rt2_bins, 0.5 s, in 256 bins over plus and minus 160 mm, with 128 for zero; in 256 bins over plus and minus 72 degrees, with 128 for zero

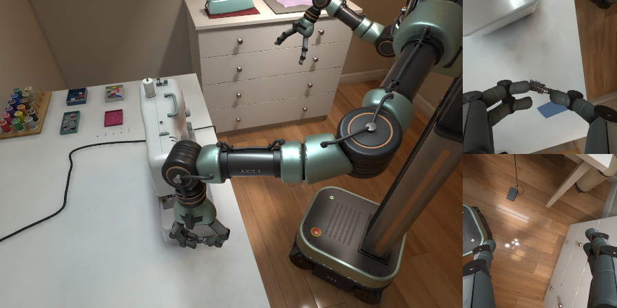R 532 -246 904, 33 28 -90, 91 -34 23, 126, tips 0 -75 146, 12 74 147, -12 74 147. L 336 709 894, -15 9 -98, -93 -36 11, 23, tips 0 21 129, 12 -20 131, -12 -17 129. Camera 99 972 1540, 36 -60 -71, -86 -52 0

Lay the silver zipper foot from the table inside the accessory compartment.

0 128 128 128 128 128 128 0 128 128 128 128 128 128 128 128 128 133 91 130 128 138 75 239 128 128 129 128 129 127 128 128 128
